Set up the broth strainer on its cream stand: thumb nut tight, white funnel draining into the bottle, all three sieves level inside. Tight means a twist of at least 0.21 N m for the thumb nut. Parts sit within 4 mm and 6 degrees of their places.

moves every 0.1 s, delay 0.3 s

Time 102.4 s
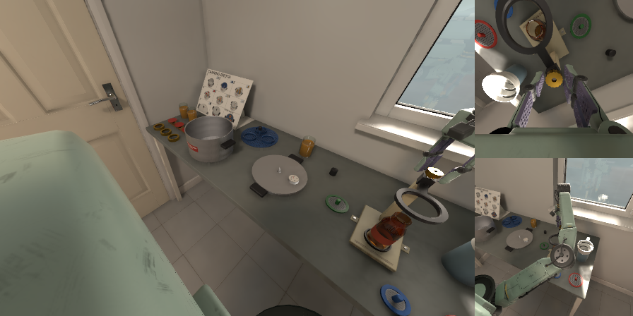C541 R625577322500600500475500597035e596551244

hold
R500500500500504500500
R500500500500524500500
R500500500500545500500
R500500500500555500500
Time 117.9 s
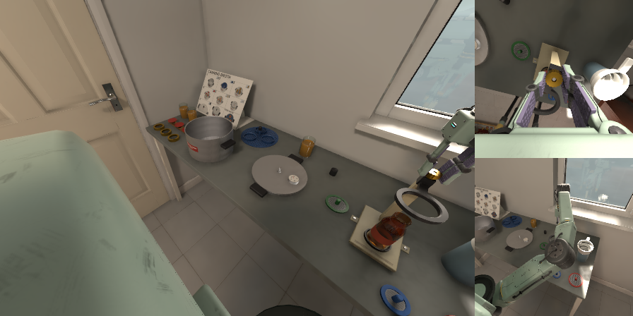C541 R625578323500600500584500446028e591540242

R500500499500554500500
R500500499500555500500e500500500
R500500499500555500500e501502500
R499500500500554500500
R499500500500555500500e501501500
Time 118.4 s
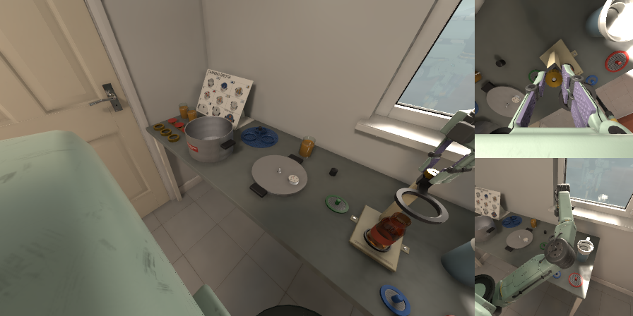C541 R625578322500600500502500400028e591540242

R499500500500553500500
R499500499500544500500
R499500499500533500500
R499500500500523500500
R499500500500517500500
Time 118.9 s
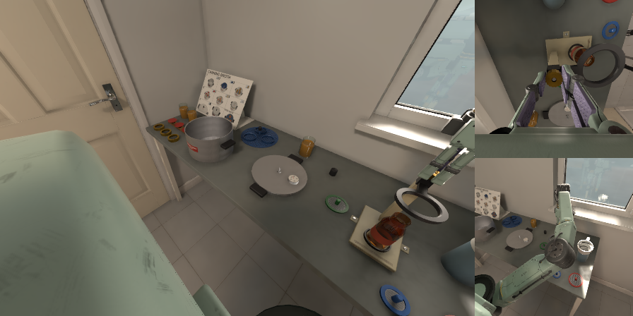C541 R625578323500600500419500441028e591540242

R499500500500510500500
hold
hold
R499500499500501501514
hold
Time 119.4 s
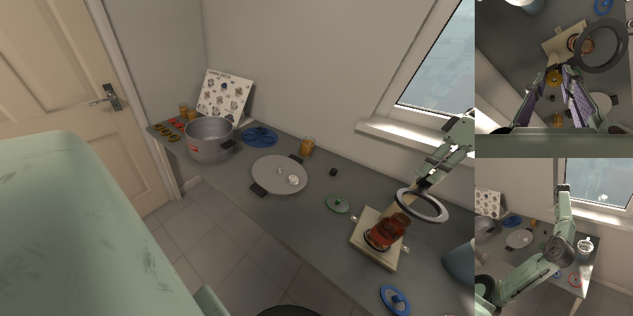C541 R626578323500600500405500469028e590538242

R500499500500500500500
hold
R500500501
hold
hold
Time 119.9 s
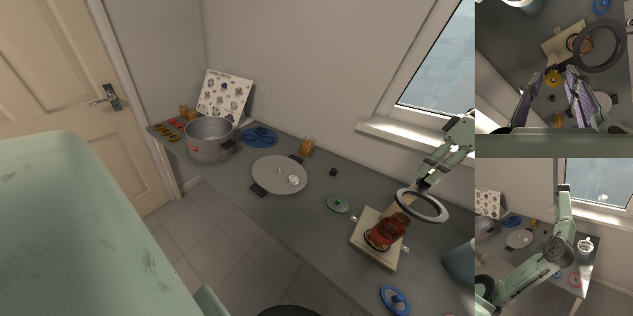C541 R626578322500600500405500470042e590538242

R500492500
R500484499500499500506
R502479497500493500500
R506481493500487500512
R510487489500483500500
R512493485500481500507
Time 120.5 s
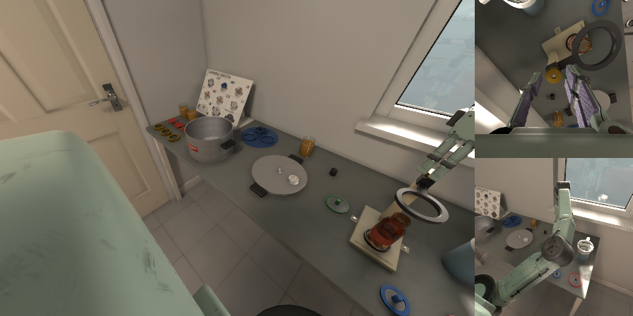C541 R626574322500600500405500468045e589537243

R514499483500480500500
R515503481500480500510
R515505481500480500500
R515505481500480500512
R516505481500480500500
